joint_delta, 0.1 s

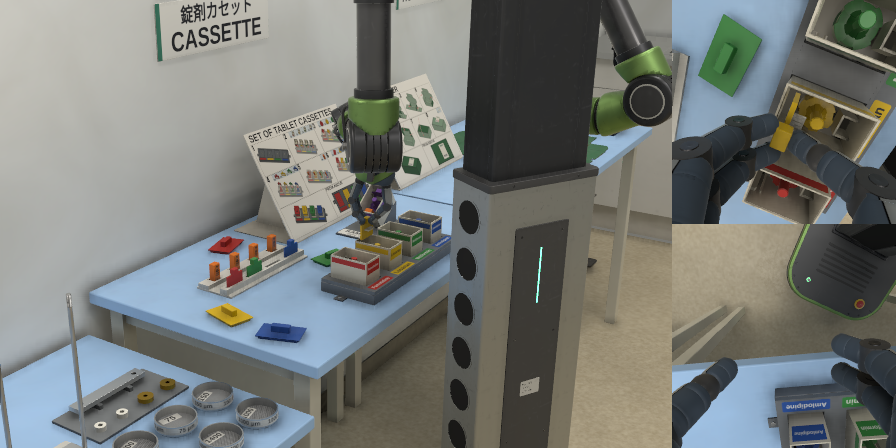R joints -26 -41 123 -40 -81 -88, 221 -229 153, 0 1 -100, -49 87 1, 68, tips 0 -43 145, 12 42 147, -12 42 147. L joints -22 -14 106 30 -102 69, 323 84 138, 12 9 -99, -71 -69 -14, 4, tips 0 11 145, 12 -12 147, -12 -9 147. Torso joints 829. Base. Camera -1414 1069 860, 83 -43 -35, -46 -89 0

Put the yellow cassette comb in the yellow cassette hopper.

R501500500500501499501t500500500i500500500m500500500 L499502468497527485496t500494498i500506498m500504498 B500500500
